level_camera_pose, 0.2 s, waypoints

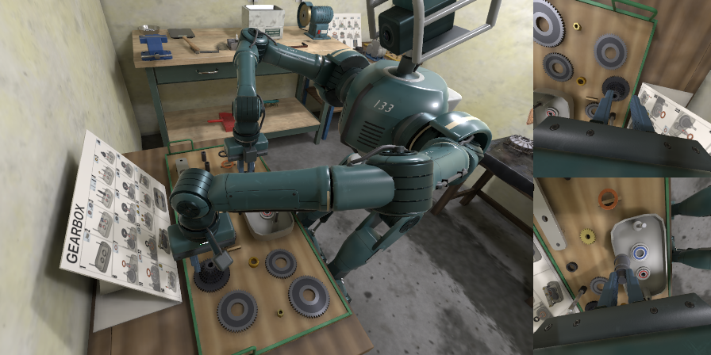R -28 520 578, 0 100 0, 93 0 36, 15. L -91 508 282, 0 100 0, -93 0 -36, 31. Base. Camera 676, 4 68 73, 100 -7 0
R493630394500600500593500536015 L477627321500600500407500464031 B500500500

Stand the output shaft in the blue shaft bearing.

R502630398500600500593500536000
